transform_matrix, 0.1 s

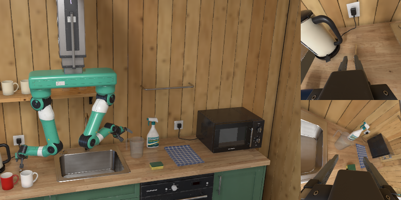R 170 -375 1191, 59 -60 -54, -23 -76 60, 80. L 264 380 1034, 74 20 -64, 16 -98 -12, 21. Base. Camera -2209 167 2259, 91 -28 -31, -28 -96 2
right matrix: 0.776 -0.230 0.587 0.170 0.231 -0.763 -0.604 -0.375 0.586 0.605 -0.539 1.191; gripper: 0.080
left matrix: 0.648 0.164 0.744 0.264 0.016 -0.979 0.202 0.380 0.761 -0.119 -0.637 1.034; gripper: 0.021
base: 0.000 0.000 0.000

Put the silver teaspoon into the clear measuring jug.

right matrix: 0.776 -0.230 0.587 0.170 0.230 -0.763 -0.604 -0.375 0.587 0.604 -0.539 1.191
left matrix: 0.677 0.091 0.731 0.312 0.023 -0.995 0.102 0.379 0.736 -0.052 -0.675 1.019
